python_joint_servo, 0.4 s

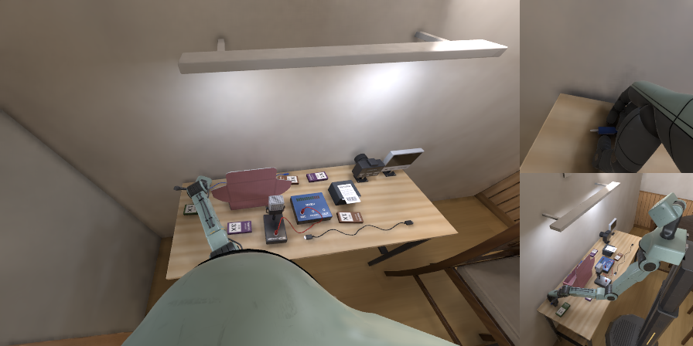R joints -19 23 70 -12 -53 49, 730 226 -1, 11 31 -94, 94 -33 0, 14, tips 22 33 128, 23 79 130, 8 53 89, -14 48 80. Torso joints 676. Base. Camera 105 -15 852, 63 -12 -77, -19 -98 0
arm.servo_j([-0.338, 0.395, 1.223, -0.211, -0.929, 0.851])
arm.gripper.move(0.014)
arm.move_thumb(0.022, 0.033, 0.128)
arm.move_index(0.023, 0.079, 0.130)
arm.move_middle(0.008, 0.053, 0.089)
arm.move_ring(-0.014, 0.048, 0.080)
torso.move(0.676)
base.move(0.000, 0.000, 0.000)

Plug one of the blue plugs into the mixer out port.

arm.servo_j([-0.337, 0.389, 1.221, -0.217, -0.911, 0.866])
arm.gripper.move(0.006)
arm.move_thumb(0.022, 0.038, 0.128)
arm.move_index(0.024, 0.073, 0.130)
arm.move_middle(0.007, 0.053, 0.090)
